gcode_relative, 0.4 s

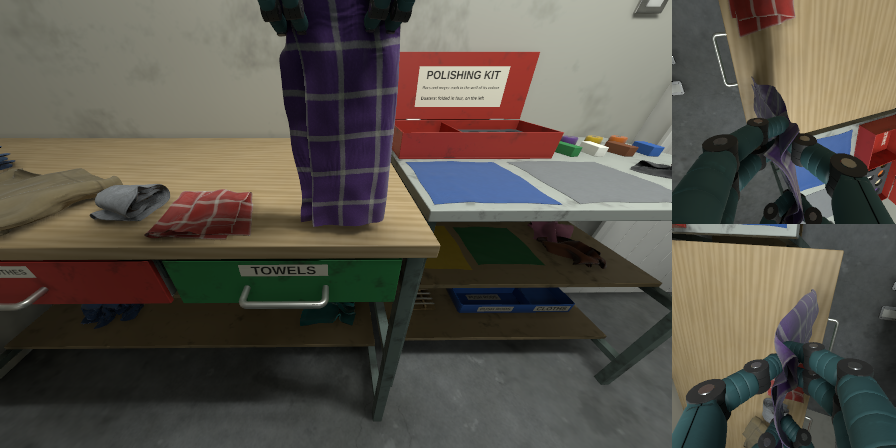R 530 -49 1102, 30 12 -95, -94 -15 -31, 0, tips 0 -8 143, 12 5 144, -12 5 145. L 525 48 1102, 31 -11 -94, 94 -13 32, 0, tips 0 5 147, 12 -4 147, -12 -5 148. Base. Head 0 33. Camera 197 0 1054, 84 0 -54, 0 -100 0

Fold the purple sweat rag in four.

G4 P0
